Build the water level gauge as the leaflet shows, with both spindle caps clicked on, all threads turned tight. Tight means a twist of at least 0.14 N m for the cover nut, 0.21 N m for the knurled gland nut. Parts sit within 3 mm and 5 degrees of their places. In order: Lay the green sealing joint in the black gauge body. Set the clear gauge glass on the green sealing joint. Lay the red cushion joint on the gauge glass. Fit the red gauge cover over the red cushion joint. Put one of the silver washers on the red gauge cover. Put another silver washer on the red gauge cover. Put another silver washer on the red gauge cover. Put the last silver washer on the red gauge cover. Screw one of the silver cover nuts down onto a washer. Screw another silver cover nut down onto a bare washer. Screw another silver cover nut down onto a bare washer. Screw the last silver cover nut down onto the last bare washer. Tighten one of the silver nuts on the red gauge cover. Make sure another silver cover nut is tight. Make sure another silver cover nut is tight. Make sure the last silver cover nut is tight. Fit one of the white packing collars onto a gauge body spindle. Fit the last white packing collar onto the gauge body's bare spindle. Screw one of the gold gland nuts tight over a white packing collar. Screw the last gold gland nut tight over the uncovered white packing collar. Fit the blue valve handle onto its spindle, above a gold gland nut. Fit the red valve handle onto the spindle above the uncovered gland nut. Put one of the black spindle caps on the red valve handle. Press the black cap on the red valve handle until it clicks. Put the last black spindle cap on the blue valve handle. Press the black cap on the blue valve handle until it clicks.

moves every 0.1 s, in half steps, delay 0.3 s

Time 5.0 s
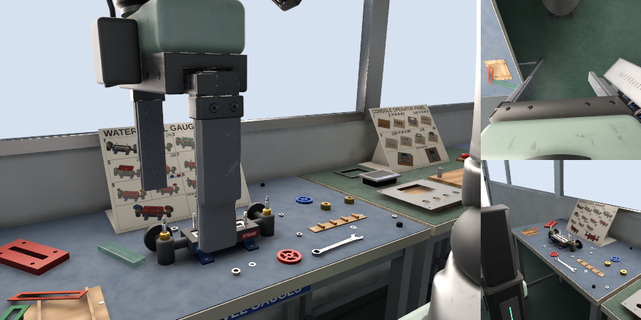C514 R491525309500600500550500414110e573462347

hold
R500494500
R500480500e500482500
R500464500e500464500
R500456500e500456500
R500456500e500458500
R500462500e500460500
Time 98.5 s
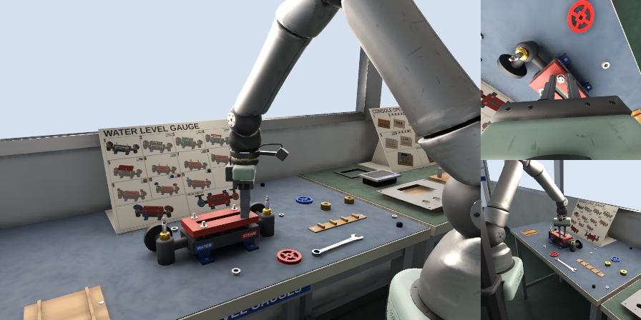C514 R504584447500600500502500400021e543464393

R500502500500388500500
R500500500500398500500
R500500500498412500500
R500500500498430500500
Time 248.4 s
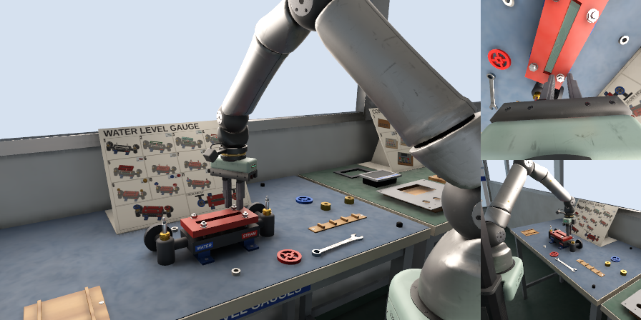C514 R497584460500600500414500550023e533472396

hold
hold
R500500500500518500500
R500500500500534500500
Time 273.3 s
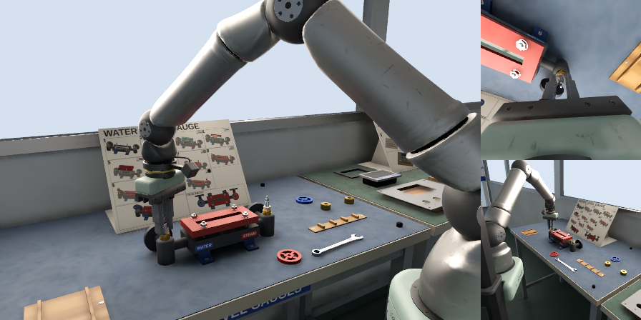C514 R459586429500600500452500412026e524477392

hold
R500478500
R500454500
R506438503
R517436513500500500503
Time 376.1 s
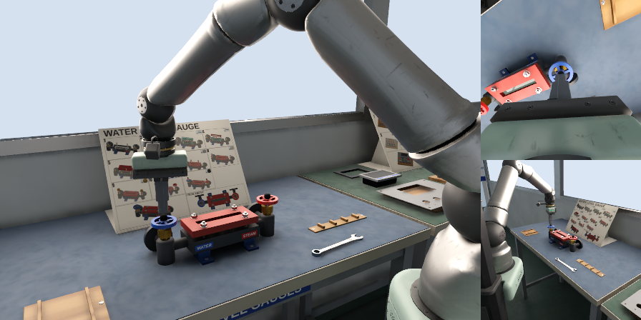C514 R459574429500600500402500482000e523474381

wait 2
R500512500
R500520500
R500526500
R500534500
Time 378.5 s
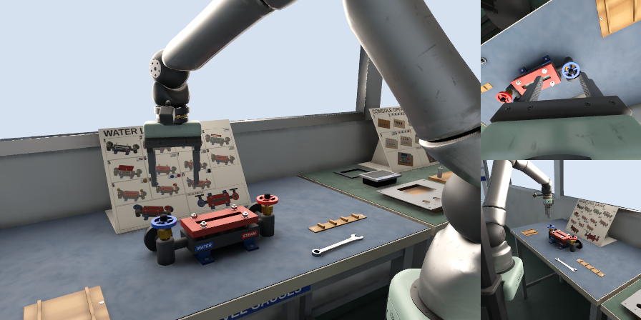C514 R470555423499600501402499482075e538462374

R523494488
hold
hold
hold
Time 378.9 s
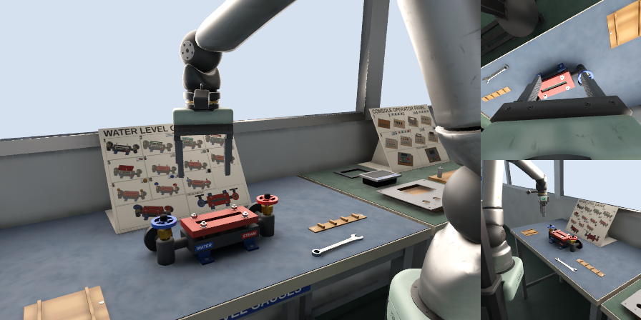C514 R484549415500600500402500482080e553454369

R500500498
hold
hold
hold
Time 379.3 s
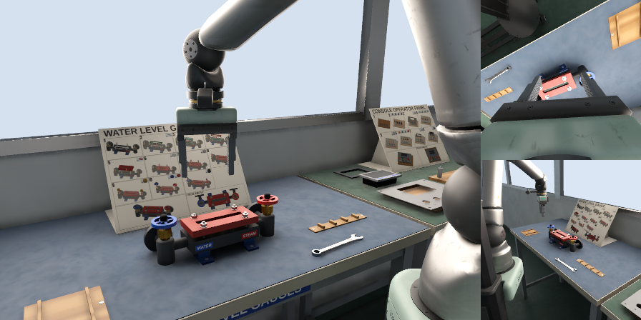C514 R485549415500600500402500482080e554453369

hold
hold
hold
hold
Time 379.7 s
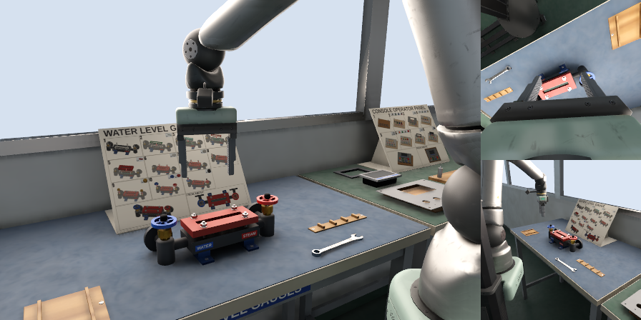C514 R485549415500600500402500482080e554453369

hold
hold
hold
hold
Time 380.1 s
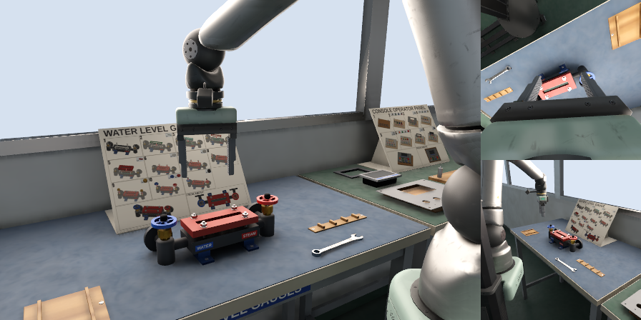C514 R485549415500600500402500482080e554453369

done
